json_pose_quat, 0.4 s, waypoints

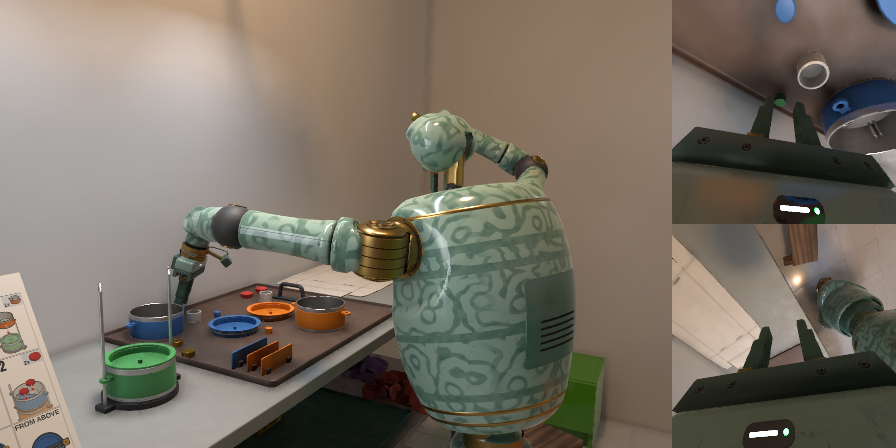R 464 -354 308, -1 0 -100, -100 -1 1, 36. L 698 379 52, 19 20 -96, -70 71 1, 28. Base. Camera -664 997 462, 76 -63 -14, -64 -77 1
{"right": {"position": [0.464, -0.354, 0.308], "rotation": [0.003, 0.709, -0.705, -0.002], "gripper": 0.036}, "left": {"position": [0.698, 0.379, 0.052], "rotation": [0.128, -0.375, 0.916, 0.059], "gripper": 0.028}, "base": [0.000, 0.000, 0.000]}

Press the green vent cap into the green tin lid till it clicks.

{"left": {"position": [0.707, 0.385, 0.043], "rotation": [0.131, -0.373, 0.917, 0.059]}}
